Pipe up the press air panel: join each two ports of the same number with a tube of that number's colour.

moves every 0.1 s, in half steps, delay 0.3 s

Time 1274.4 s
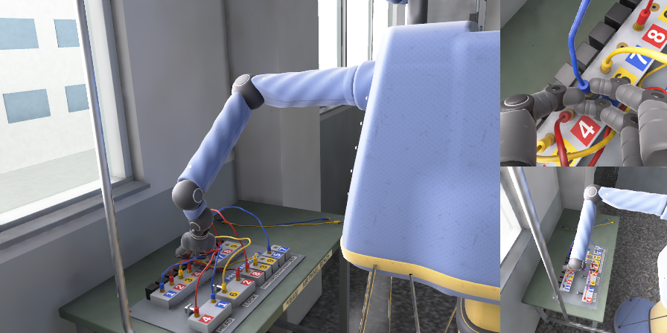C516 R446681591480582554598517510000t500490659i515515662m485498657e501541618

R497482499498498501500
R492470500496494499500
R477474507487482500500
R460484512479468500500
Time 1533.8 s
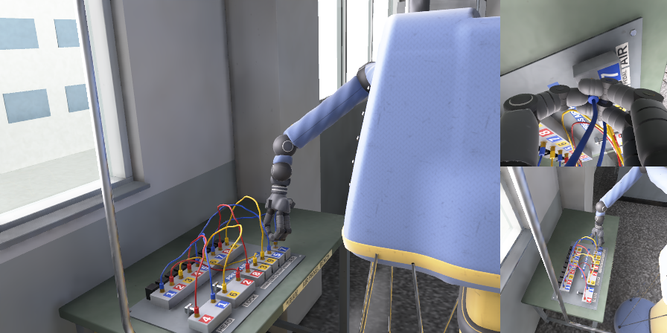C516 R514681625483594469559484421000t500495658i515503657m485501658e617538672

R501498496502500499500
R499500496504500499500
R499500496508500498500
R501500496510500497500
R500500494511500496500
R500500494513500494500
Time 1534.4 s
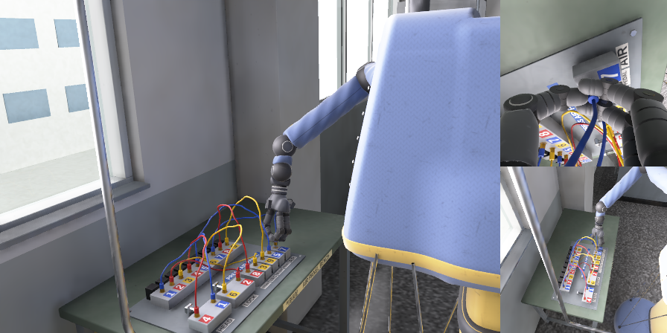C516 R514682625484594471559486420000t500495658i515503657m485501658e616539672

R500500494513502494500t500515489i500492495m500489494
R498502494513502496500t500517487i500490494m500487492
R501502496508500498500t500519485i500489493m500486491
Rt500519484i500488492m500485490
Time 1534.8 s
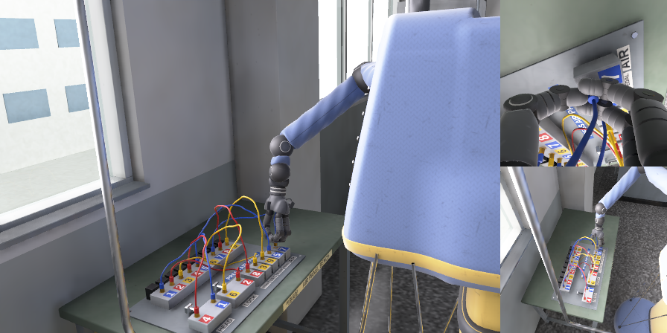C516 R514682625487597480558491419000t500495658i515502657m485501658e611538672

Rm500485491
hold
Rt500521483i500487492m500484490
Rt500522482i500486491m500482489
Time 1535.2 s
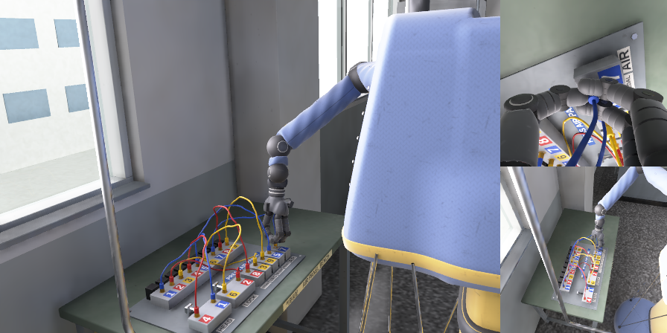C516 R514682625489598484558493419000t500496658i515502657m485501657e609538672

R499502496t500522481
R501504496
R501504496
R501506497i500486491
hold
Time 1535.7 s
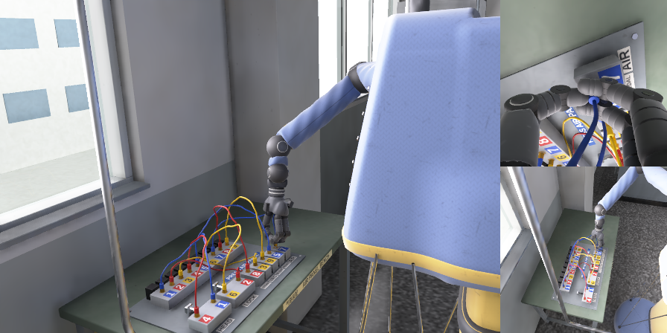C516 R513683624489598484558493419000t500496657i515502656m485501657e609538672

R501506496
hold
hold
hold
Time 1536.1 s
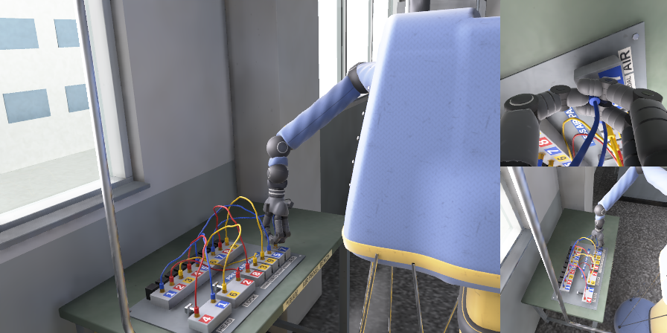C516 R514683625489598484558493419000t500496657i515501656m485500657e608538672

R501502496497500505500
R501502497496500508500
R501502497495502510500
R501504496493502511500
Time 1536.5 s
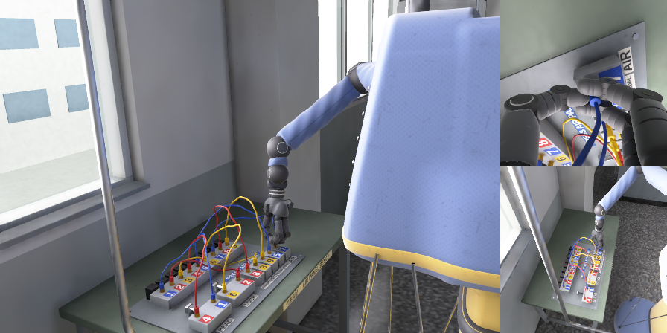C516 R513683624488598483558493419000t500496657i515501656m485500657e610539672

R501504496495500510500
R499504496494500508500
hold
R499506496
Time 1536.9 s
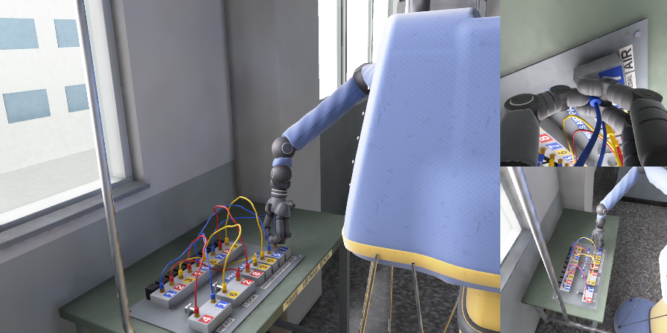C516 R513684624482596479558493419000t500496657i515501656m485500657e616540672

R499506496501502502500
hold
hold
hold
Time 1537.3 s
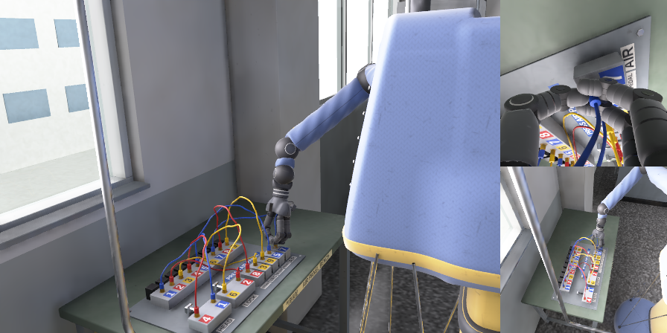C516 R513684624480595477558493419000t500496657i515501656m485500657e617540672

R501506496499500503500
R501508496
R500510494499500503500
R500506494499500504500
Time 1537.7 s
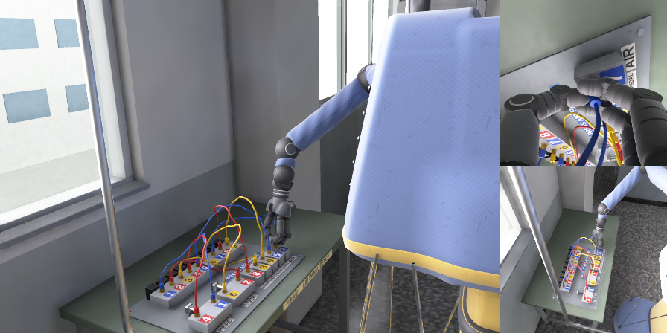C516 R513684624479595477558493419000t500496657i515501656m485500657e618540672

R499502496499502504500
R499502498
R499502498499500503500
R499502496
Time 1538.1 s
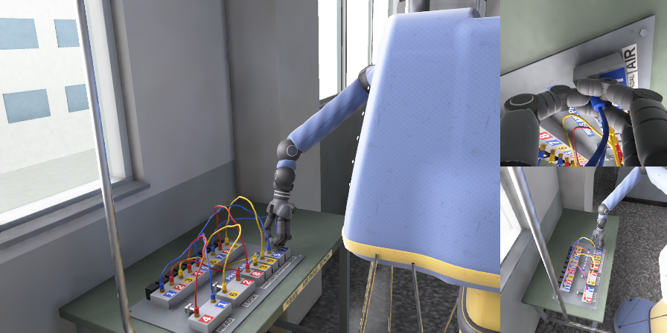C516 R513685624477594476558493419000t500496657i515501656m485500657e619541672

hold
hold
hold
hold
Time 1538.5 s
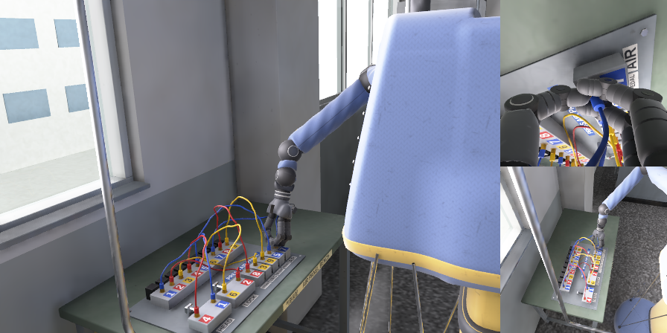C516 R513685624477594475558493419000t500496657i515501656m485500657e619541672

R497498497
R496494499
R496490499e500494500
R497482497e502490499
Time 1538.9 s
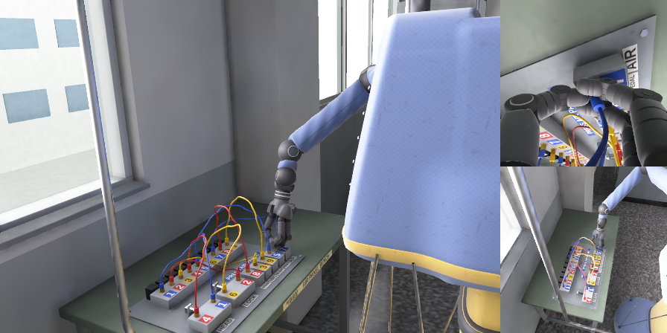C516 R513685624477594475558493419000t500496657i515501656m485500657e619541672

R499468496t500521483i500487492m500483489
R501458504500496500500t500518486i500490494m500486492
R503464529503482495500t500515488i500492495m500488493
R502476554505466490500t500516488
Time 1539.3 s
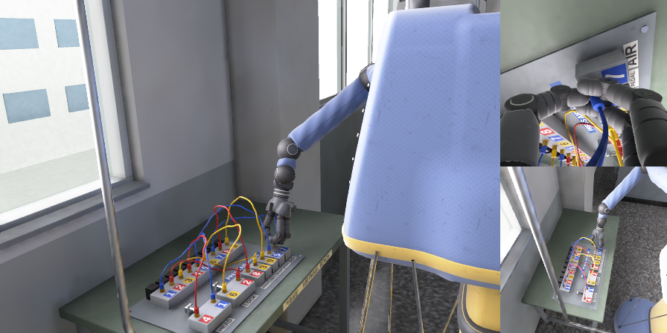C516 R512682624477594475558493419000t500496657i515501656m485500657e620539672

R500490567507458487500t500518485i500490493m500486491e442478503
R496500568508456487500t500520483i500488492m500484490e427478502
R486506563509456489500t500522481i500486490m500482488
R482514558509458489500
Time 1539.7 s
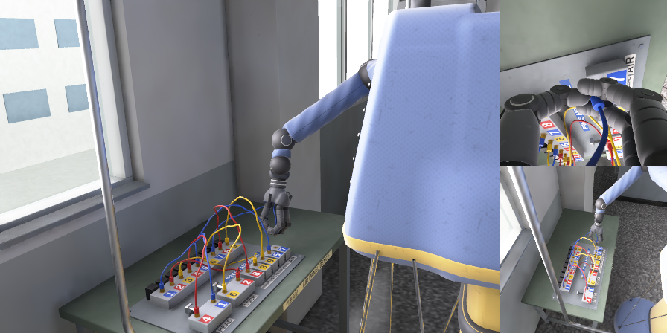C516 R513677635488596474574492433000t500496658i515501657m485501658e615535672

R475518554510460491500
R472520551510462493500e422518493
R476524543509466495500e434526491
R483528533507472496500
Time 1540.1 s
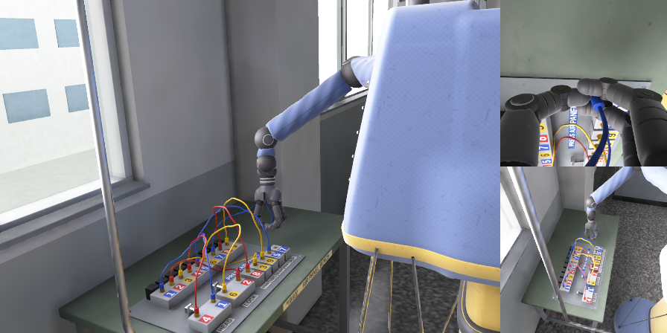C516 R510680648503598478591489459000t500497658i515501656m485501658e598532672

R488526516506486498500
R498530501504496499500
R501516497t500521482i500487491m500483489
Rt500518485i500489493m500485491
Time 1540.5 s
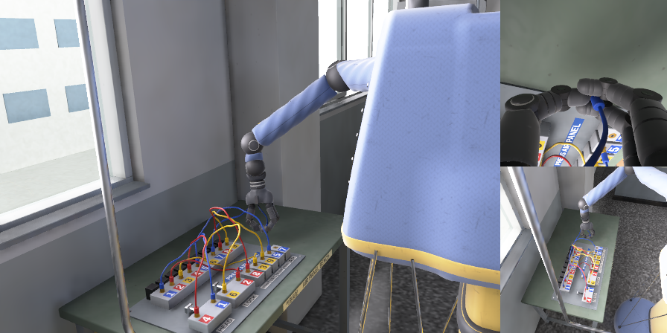C516 R505687656509598484597487478000t500497658i515501656m485501658e586536670

Rt500515488i500491495m500487493
R501496497
Ri500493504
Ri500516511
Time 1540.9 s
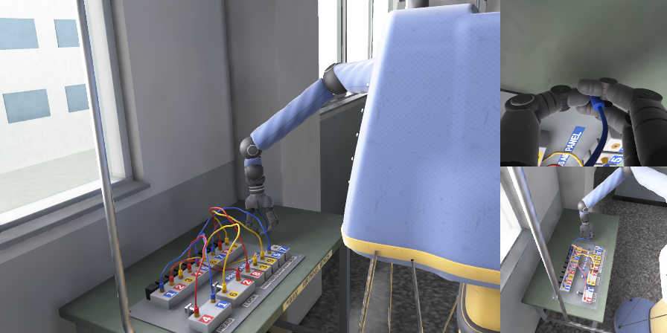C516 R505689656510598484597487478000t500496658i515501657m485501658e585538670

Rt500516487i500525512
Ri500525511m500487492
Ri500525509
Ri500526506
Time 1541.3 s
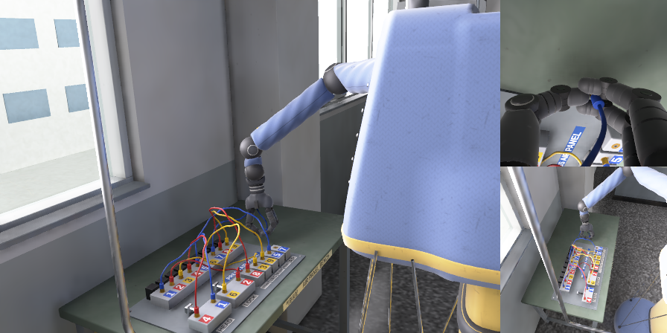C516 R505689656510598484597487478000t500497658i515510665m485502658e585538670

Ri500520505
Ri500509505
Ri500498503
Ri500494502
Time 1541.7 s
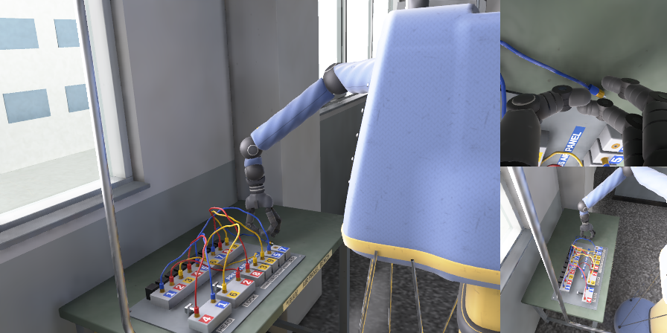C516 R505689656510598485597487478001t500498658i515542675m485502658e585538670

hold
Ri500497500
hold
R501496497498498501500t500497497i500484488m500506500
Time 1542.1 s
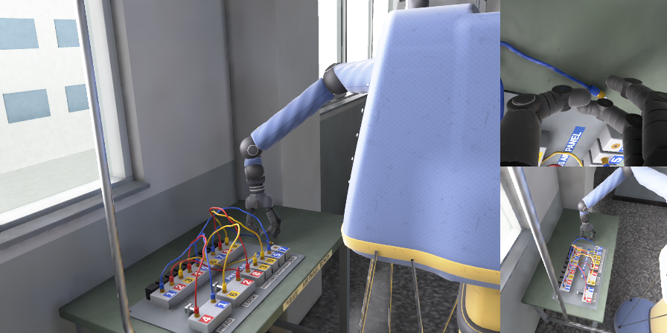C516 R505689656510598485597487478000t500498657i515540678m485502658e585538670

R505490494493492504500t500479501i500482483m500520502
R507484489485484507500t500479501
R509482489480478508500i500495492m500516503
R509480489475474508500t500494501i500499497m500506501
R509482489473472506500
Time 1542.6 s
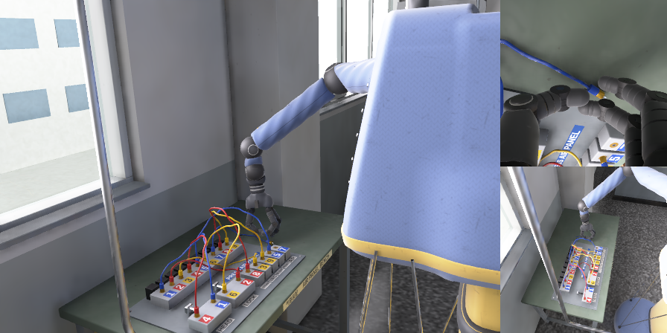C516 R506688656509598481598488483008t500487657i515523665m485512658e588537670

R508486487475472506500
R509494489476476505500t500501500
R510500491478476503500e466520492
R510502491479476500500m500499500e457532488
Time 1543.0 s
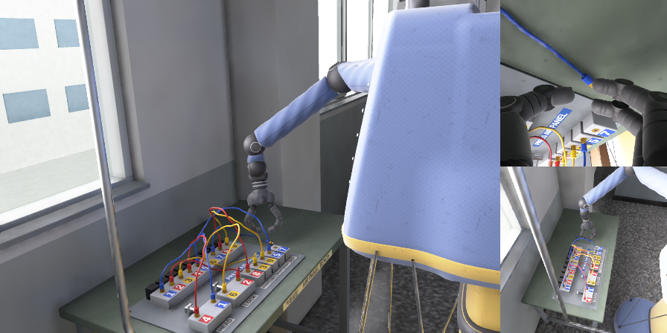C516 R508685653509593465600492505022t500477659i515520660m485522660e588537670

R509504489479476500500t500501500e448530487
R507504489481478500500
R506502492485480498500
R505498494491488499500
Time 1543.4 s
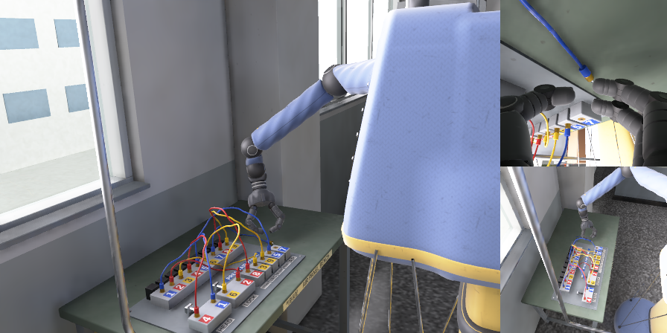C516 R510685651515586451597497524021t500477658i515520660m485521660e581541669

hold
hold
hold
R499498498505500496500
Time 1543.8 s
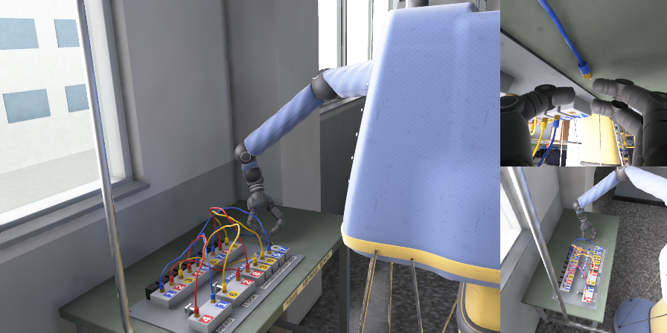C516 R511686650522581445593499536020t500478658i515520660m485521660e574542667

R499500496508502493500
R498498494506500494500
hold
R502496499500500500500
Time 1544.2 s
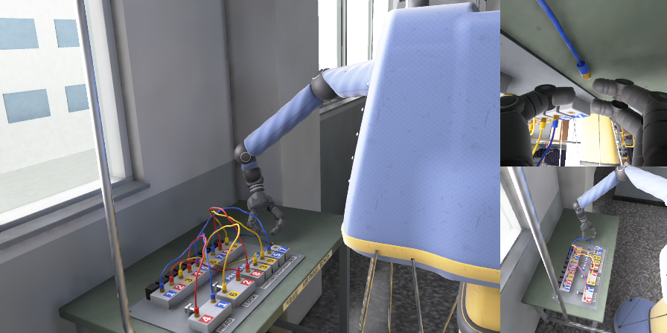C516 R511686650523582447593497536020t500478658i515520660m485521660e573542666

hold
R501500497
R501512496497500503500
R503524495495500506500
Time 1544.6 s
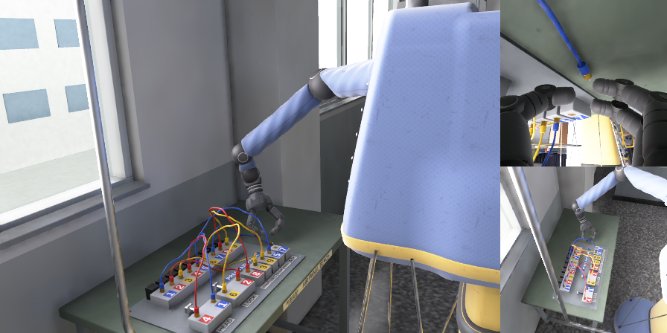C516 R511686650525582448593494536020t500478658i515520660m485521660e572542666

R503528497495498506500
R502524499
R503518497
R503512495
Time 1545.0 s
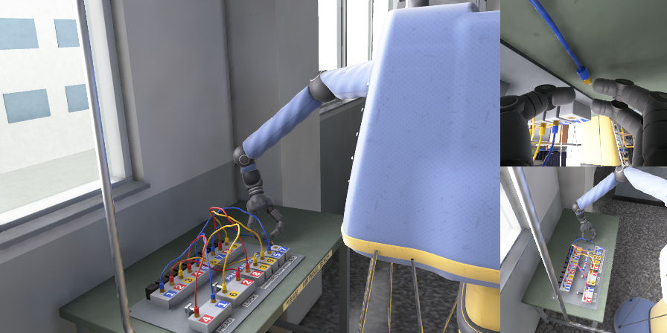C516 R511690649523581446593498536020t500478658i515520660m485521660e572545666

R499506498
hold
R499504498498500501500i500501503
hold
